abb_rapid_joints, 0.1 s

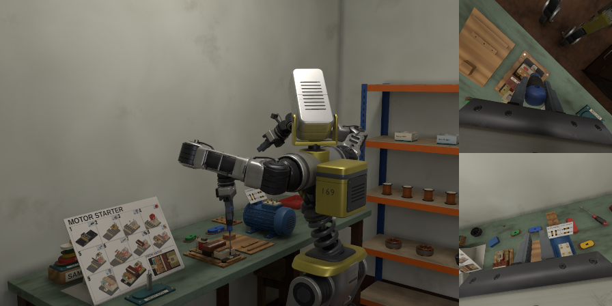R joints 123 74 -98 125 -110 72 55, 484 -291 420, 79 0 -62, 0 -100 0, 17. L joints 101 17 -108 95 -74 73 -78, 407 15 194, -10 -6 -99, -48 88 0, 32. Torso joints 468. Base. Camera -831 1449 717, 65 -75 -14, -76 -65 0
T_ROB_R: MoveAbsJ [122.7,73.5,-98.3,124.8,-110.4,71.8,55.3], vmax, fine, tool0;
T_ROB_R: g_MoveTo 17.0;
T_ROB_L: MoveAbsJ [101.5,17.0,-108.1,95.0,-73.5,73.1,-77.9], vmax, fine, tool0;
T_ROB_L: g_MoveTo 31.5;
Set_torso [468.5];
Set_base [0.0,0.0,0.0];

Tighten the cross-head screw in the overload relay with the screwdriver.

T_ROB_L: MoveAbsJ [103.3,18.4,-109.9,98.1,-74.2,68.6,-47.9], vmax, fine, tool0;
T_ROB_L: g_MoveTo 22.7;
Set_base [-0.1,0.0,0.0];
